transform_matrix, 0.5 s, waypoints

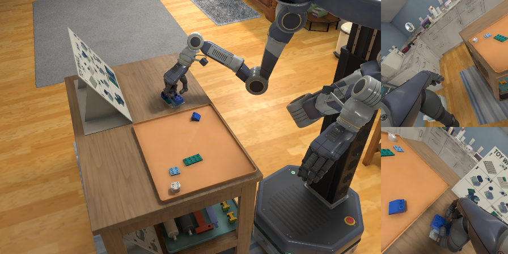R 448 -432 49, 0 2 -100, 100 0 0, 14, tips 17 27 107, 17 67 107, 6 44 74, -9 40 64, -22 39 57. L 382 238 180, 0 0 -100, -100 0 0, 96, tips 15 12 123, 21 -106 124, 4 -106 125, -13 -107 122, -28 -104 102. Camera 1009 638 920, -38 -65 -65, -84 53 -5
right matrix: 0.000 1.000 0.001 0.448 1.000 0.000 0.024 -0.432 0.024 0.001 -1.000 0.049; gripper: 0.014; thumb: 0.017 0.027 0.107; index: 0.017 0.067 0.107; middle: 0.006 0.044 0.074; ring: -0.009 0.040 0.064; little: -0.022 0.039 0.057
left matrix: -0.001 -1.000 0.000 0.382 -1.000 0.001 -0.002 0.238 0.002 0.000 -1.000 0.180; gripper: 0.096; thumb: 0.015 0.012 0.123; index: 0.021 -0.106 0.124; middle: 0.004 -0.106 0.125; ring: -0.013 -0.107 0.122; little: -0.028 -0.104 0.102

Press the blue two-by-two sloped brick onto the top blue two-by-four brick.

right matrix: -0.279 0.960 -0.003 0.446 0.960 0.279 0.016 -0.391 0.016 0.002 -1.000 0.065; gripper: 0.013; ring: -0.009 0.040 0.066; little: -0.021 0.039 0.059
left matrix: -0.001 -1.000 0.000 0.382 -1.000 0.001 -0.003 0.238 0.003 0.000 -1.000 0.180
